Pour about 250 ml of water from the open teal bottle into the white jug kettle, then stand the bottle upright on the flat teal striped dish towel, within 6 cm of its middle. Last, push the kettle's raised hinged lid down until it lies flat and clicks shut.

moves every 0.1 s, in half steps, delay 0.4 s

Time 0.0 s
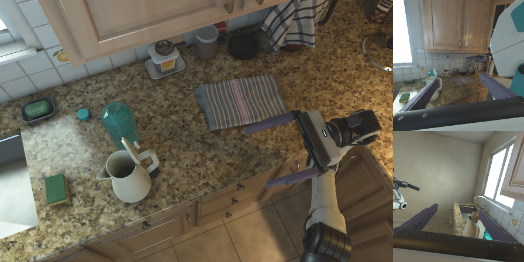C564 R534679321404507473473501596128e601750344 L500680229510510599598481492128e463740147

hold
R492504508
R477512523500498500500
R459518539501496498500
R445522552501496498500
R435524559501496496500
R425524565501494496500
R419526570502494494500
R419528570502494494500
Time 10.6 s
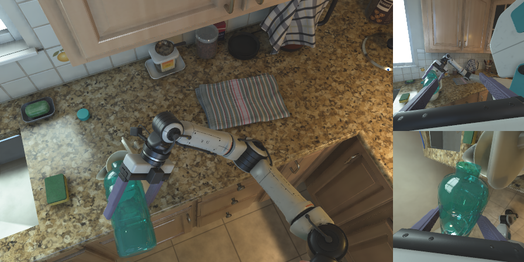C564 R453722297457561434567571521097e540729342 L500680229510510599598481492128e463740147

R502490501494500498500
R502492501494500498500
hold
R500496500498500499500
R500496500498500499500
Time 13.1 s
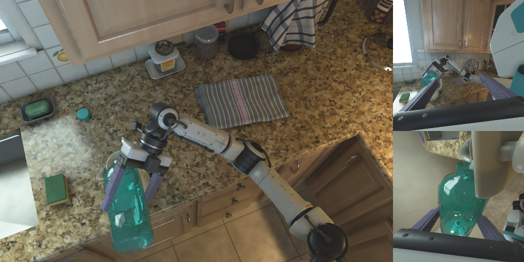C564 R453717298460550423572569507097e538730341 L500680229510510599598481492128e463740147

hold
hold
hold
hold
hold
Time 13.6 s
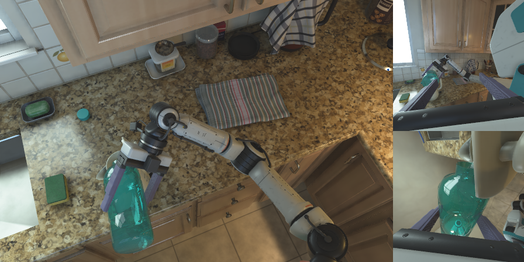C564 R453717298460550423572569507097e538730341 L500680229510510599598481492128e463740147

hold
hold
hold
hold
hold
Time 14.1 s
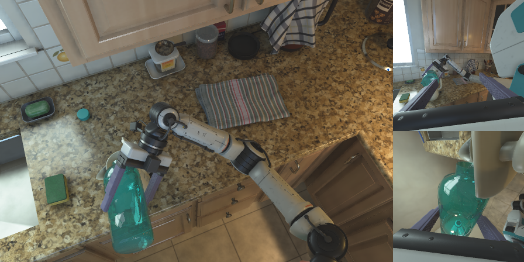C564 R453717298460550423572569507097e538730341 L500680229510510599598481492128e463740147

R502500501502500501500
R502508499513500506500
R503518495525500509500
R503522495530500510500
R506516493534498511500
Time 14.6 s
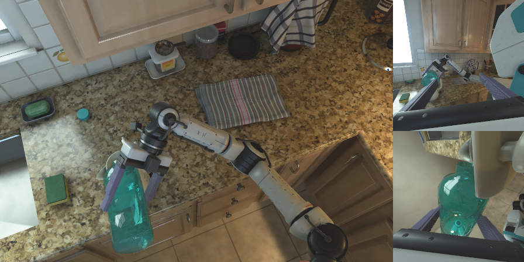C564 R453717298460550424572569508097e538730341 L500680229510510599598481492128e463740147

R515502490534496511500
R526484486532494511500
R539476494533494509500
R548474507532496511500
R556478523532500511500
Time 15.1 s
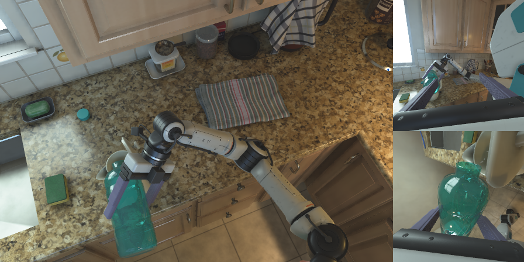C564 R455721296455566440565571529097e540727343 L500680229510510599598481492128e463740147

R560482539530506510500
R561488558530510510500
R563496573531512508500e575478530
R560504586527514507500e589484530
R558510592526514505500
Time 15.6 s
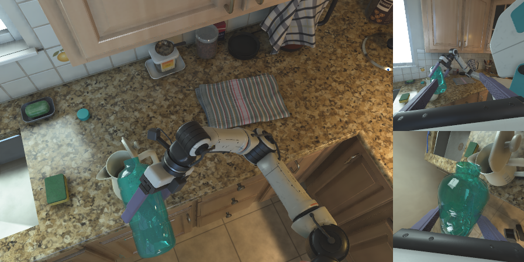C564 R468716300448577463558564551097e547720347 L500680229510510599598481492128e463740147

R553516595524516502500
R551516596522518502500
R550520598520520501500
R550520598520520501500
R550520598521520499500
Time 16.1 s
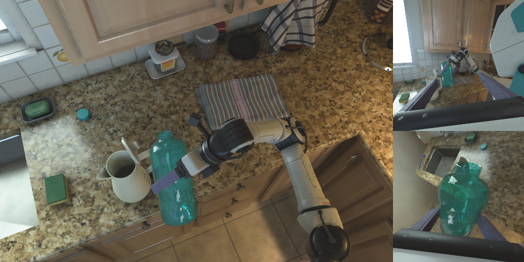C564 R484717323439579492561553559097e570718354 L500680229510510599598481492128e463740147

R550520598521522497500
R551518596519522497500
R553518595519520497500
R555518595522520495500
R557518596522522494500
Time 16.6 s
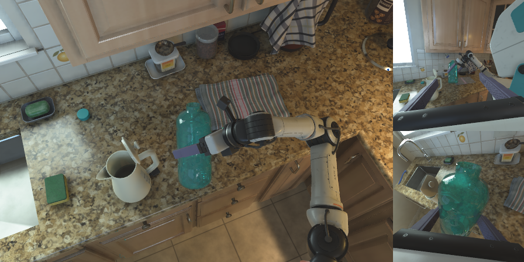C564 R498723351440578521572541556097e595716354 L500680229510510599598481492128e463740147

R560518595522522494500
R560518593522522494500
R563518591523520492500
R563520591525520490500
R561522591525520490500
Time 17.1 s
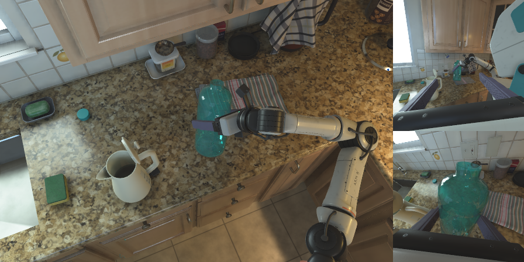C564 R513729377450573548584526547097e616708346 L500680229510510599598481492128e463740147

R561524589525520490500
R562528587523520490500
R560534586519518491500
R553542582514514495500
R548550575511512499500
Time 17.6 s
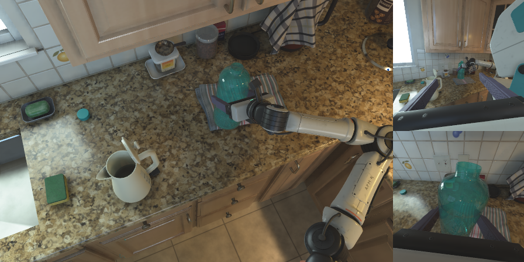C564 R530735403467561572593509535097e625701340 L500680229510510599598481492128e463740147

R538554560508508500500
R526554542506502500500
R514546526
R505536512
R501518502500500500500
